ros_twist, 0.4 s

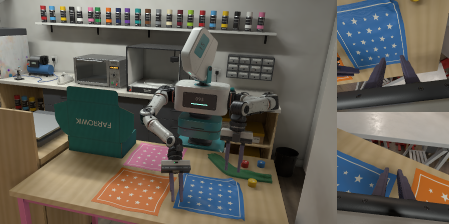R 753 26 41, 72 26 -65, 35 -94 0, 24. L 636 235 163, 21 1 -98, -1 100 0, 40. Base. Camera 1704 224 747, -92 -24 -32, -27 96 4

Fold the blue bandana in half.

right_twist: {linear: {x: -0.004, y: 0.000, z: 0.018}, angular: {x: 0.00, y: 0.00, z: 0.00}}
right_gripper: {position: 0.024}
left_twist: {linear: {x: 0.000, y: 0.000, z: 0.000}, angular: {x: 0.00, y: 0.00, z: 0.00}}
left_gripper: {position: 0.040}
cmd_vel: {linear: {x: 0.000, y: 0.000}, angular: {z: 0.000}}
